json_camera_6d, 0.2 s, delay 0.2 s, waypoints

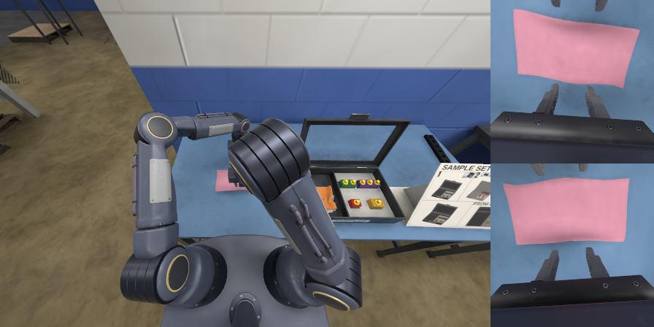R -12 92 740, -1 48 87, 100 -4 3, 45. L -22 -12 816, 1 67 74, -100 4 -3, 45. Base. Head 0 54. Camera 743, 0 -58 -81
{"right": {"position": [-0.012, 0.092, 0.740], "rotation": [-0.050, -0.874, 0.484, 0.999, -0.041, 0.030], "gripper": 0.045}, "left": {"position": [-0.022, -0.012, 0.816], "rotation": [0.052, 0.740, -0.670, -0.999, 0.043, -0.030], "gripper": 0.045}, "base": [0.000, 0.000, 0.000], "head": [0.000, 0.949]}

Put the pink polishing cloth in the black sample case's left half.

{"right": {"position": [-0.016, 0.093, 0.744], "rotation": [0.001, -0.878, 0.478, 1.000, 0.001, 0.000], "gripper": 0.045}, "left": {"position": [-0.016, -0.011, 0.818], "rotation": [-0.003, 0.739, -0.674, -1.000, -0.002, 0.003], "gripper": 0.045}, "base": [-0.001, 0.001, 0.000], "head": [-0.002, 0.948]}
